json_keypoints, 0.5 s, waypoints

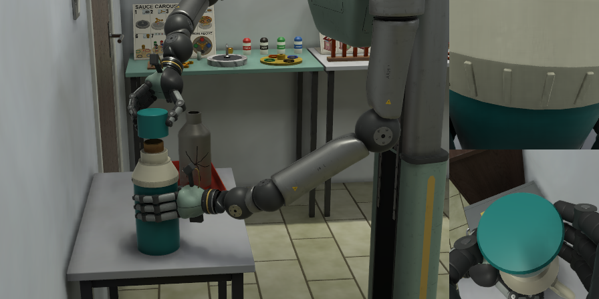R 569 8 327, 43 70 -57, 85 -53 -1, 64, tips 0 -43 145, 23 35 146, 0 39 147, -23 38 147. L 581 1 125, 80 -60 -9, -60 -80 0, 92, tips 0 56 145, 23 -54 147, 0 -54 146, -23 -55 146. Base. Camera 838 1660 801, -25 -92 -31, -96 26 -2
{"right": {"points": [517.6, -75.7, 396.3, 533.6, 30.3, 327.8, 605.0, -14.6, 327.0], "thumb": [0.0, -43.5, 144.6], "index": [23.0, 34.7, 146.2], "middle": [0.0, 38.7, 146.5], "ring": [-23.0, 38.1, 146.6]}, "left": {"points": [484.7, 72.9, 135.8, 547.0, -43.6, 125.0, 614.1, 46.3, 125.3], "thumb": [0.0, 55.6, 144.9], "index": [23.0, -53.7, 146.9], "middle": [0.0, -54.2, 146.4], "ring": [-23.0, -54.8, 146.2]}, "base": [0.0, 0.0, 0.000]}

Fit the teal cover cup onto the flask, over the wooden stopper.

{"right": {"points": [515.7, -76.1, 365.9, 538.0, 25.9, 297.3, 596.8, -11.0, 296.7], "thumb": [0.0, -10.7, 136.3], "index": [23.0, 17.0, 142.4], "middle": [0.0, 17.6, 142.6], "ring": [-23.0, 17.1, 142.7]}, "left": {"points": [484.7, 72.8, 136.3, 551.4, -37.5, 125.5, 609.4, 40.1, 125.5], "thumb": [0.0, 23.8, 143.9], "index": [23.0, -38.0, 147.9], "middle": [0.0, -36.1, 147.3], "ring": [-23.0, -35.7, 146.6]}, "base": [0.0, 0.1, 0.000]}
